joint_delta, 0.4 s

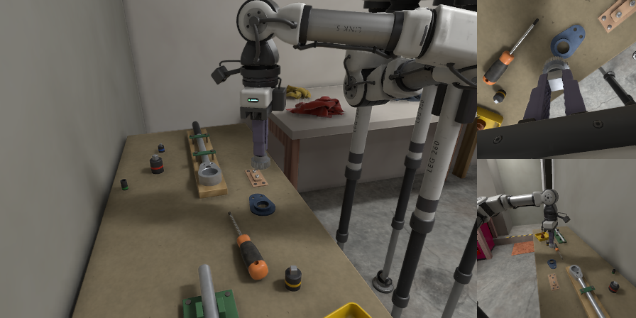R joints -87 109 74 115 66 96 0, 611 172 156, 0 0 -100, -54 -84 0, 17. Torso joints 584. Camera 799 677 392, -24 -87 -44, -96 29 -4

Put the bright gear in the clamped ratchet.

R645532532464488471397496
